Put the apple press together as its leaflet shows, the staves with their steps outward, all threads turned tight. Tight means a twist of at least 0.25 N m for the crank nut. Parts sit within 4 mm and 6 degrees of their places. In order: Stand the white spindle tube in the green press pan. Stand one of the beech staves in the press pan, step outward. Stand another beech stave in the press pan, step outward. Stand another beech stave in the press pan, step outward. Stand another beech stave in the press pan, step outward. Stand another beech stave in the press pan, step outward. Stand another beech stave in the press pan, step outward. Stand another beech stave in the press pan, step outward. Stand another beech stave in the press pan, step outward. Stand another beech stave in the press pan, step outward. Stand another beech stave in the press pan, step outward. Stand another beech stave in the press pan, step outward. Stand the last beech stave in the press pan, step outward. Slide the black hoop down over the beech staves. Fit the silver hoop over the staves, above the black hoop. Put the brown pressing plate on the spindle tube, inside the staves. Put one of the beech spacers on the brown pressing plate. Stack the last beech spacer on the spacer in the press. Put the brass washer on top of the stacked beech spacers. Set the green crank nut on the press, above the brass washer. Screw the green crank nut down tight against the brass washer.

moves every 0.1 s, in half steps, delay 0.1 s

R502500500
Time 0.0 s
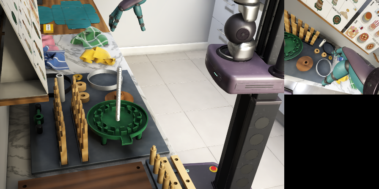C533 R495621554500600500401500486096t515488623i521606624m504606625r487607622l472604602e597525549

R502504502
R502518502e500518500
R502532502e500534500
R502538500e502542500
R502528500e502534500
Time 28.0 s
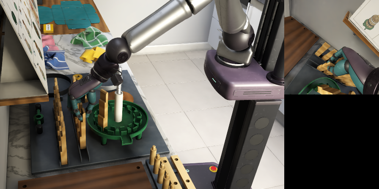C533 R464658463500600500404500471003t514535624i523553626m507554625r490540561l479538555e560559500

R506442499502484498500
R512444498507468495500
R532452493511452494500
R553458487513440494500
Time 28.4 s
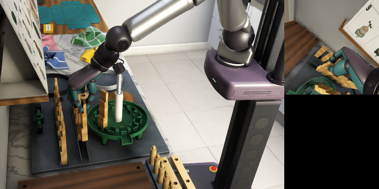C533 R465648462501600503408502460003t514535624i523553626m507554625r490540561l479538555e560553507

R572466480515432494500
R583472477517430495500
R584478484517428497500
R580482493516430499500e510480536
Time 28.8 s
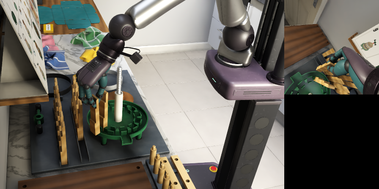C533 R475643459502599512427509432003t514536624i523553626m507554625r490540561l479538555e561549515

R569486510516434501500e508480536
R559490522514442500500e506484536
R542496529512456500500e503486531
R526498527508470501500
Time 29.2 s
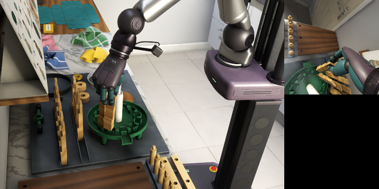C533 R488641461494597522462518409003t514536624i523553626m507554625r490540561l479538555e563545523

R513500516504482501500
R507498509
hold
hold
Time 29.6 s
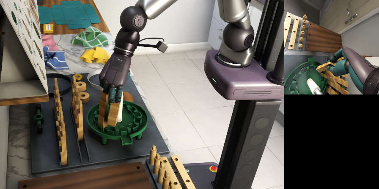C533 R490641463491597524472520406003t514536624i523553626m507554625r490540561l479538555e563544525

R502498502
hold
R500504502
R497512504498502498500
R497518504
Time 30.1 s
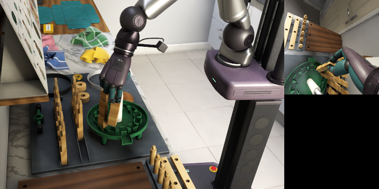C533 R490642463492597523472520406003t514536624i523553626m507554625r490540561l479538555e562544525

R499518504
R501514504498500500500
R502510502
R502506502
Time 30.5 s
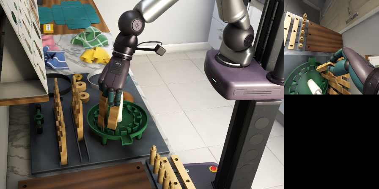C533 R490645463492597523472520406003t514536624i523553626m507554625r490540561l479538555e561545524

R504502501496500499500
R502500511488500496500
R495498528477500492500
R487500542467500488500
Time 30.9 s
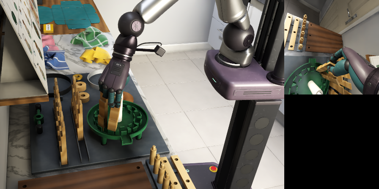C533 R490645464494598517472515405003t514536624i523553626m507554625r490540561l479538555e559545528

R484504548465500488500
R485510542471500489500
R491516531479500492500
R495516517
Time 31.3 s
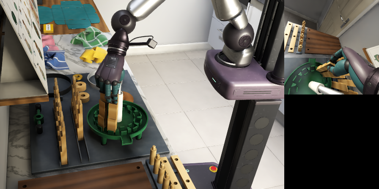C533 R487647470500600501473501404003t514536624i523553626m507554625r490540561l479538555e554546538

hold
R501504504498500500500
hold
hold
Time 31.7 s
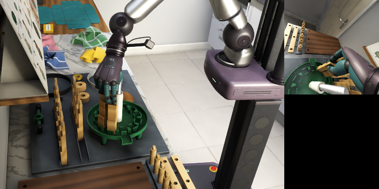C533 R487649471501600497473498404003t514536624i523553626m507554625r490540561l479538555e551547541

hold
R502496502t502515495i498492497m499493497
R502494502t501500500i500499500m500499500
R502488502t500498500i500502500m500502500
R502482502t500496500i500504500m500504500
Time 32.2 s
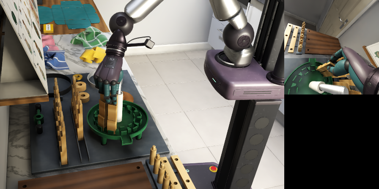C533 R487648471502600497473498404007t515533625i523554626m507555626r490540561l479538555e551547541

R502464502t500491499i501513499m500512499r500500501l500500501
R502450502t500487499i500517499m500515499r500500502l500501503
R502456502t500493500i500512500m500511500
R499472504500504500500i500505500m499505500r500500502l500501503
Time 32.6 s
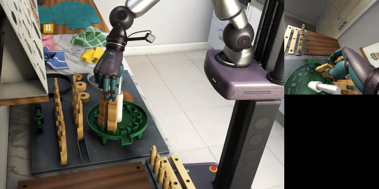C533 R487642471501600497473498404030t515523624i524568625m507568625r490540563l479538557e553546541

R480478513500520500500r500500502l500500502
R458478521500540500500r500500502
R435480528502562500500l500500501
R422490529502578500500r500501501
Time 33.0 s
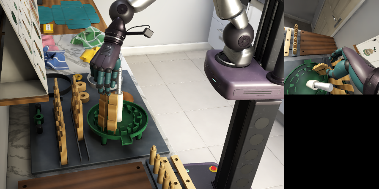C533 R482639473501600497459498409032t515523624i524570625m506570625r490540565l479539559e556544541

R417510521504588501500
R421532513504592503500
R431552503504586503500e509536372
R444560497502576502500e509550364
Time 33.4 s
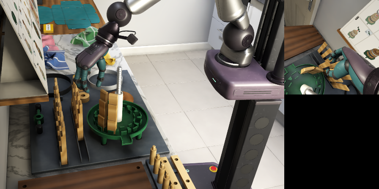C533 R467643477501600499416501446032t515523624i524570625m506570625r490540566l479539559e559546524

R459550493502558502500e507548384
R474536496502540502500
R486520498
R496510501502508502500
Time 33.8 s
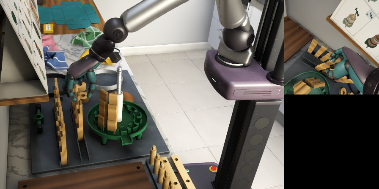C533 R461650475501600499404500471032t515523624i524570625m506570625r490540566l479539559e559553509

hold
hold
hold
R502506502t500505500i500495500m500496500
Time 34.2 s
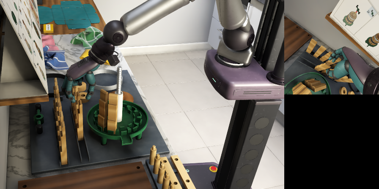C533 R461651475500600500404500472032t515523624i524570625m506570625r490540566l479539559e560554508

R502516502
R502532502t500505500i500495500m500496500
R502542500500498500500t500504500i500495500m500496500
R502542500t500504500i500495500m500496500
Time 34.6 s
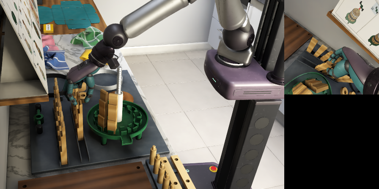C533 R461654475500600500404500472022t515528624i524565625m506566625r490540566l479539559e559554507

R502532502t500504500i500495500m500496500
Rt500504500i500495500m500496500
R502506502t500504500i500495500m500496500
Rt500504500i500495500m500496500
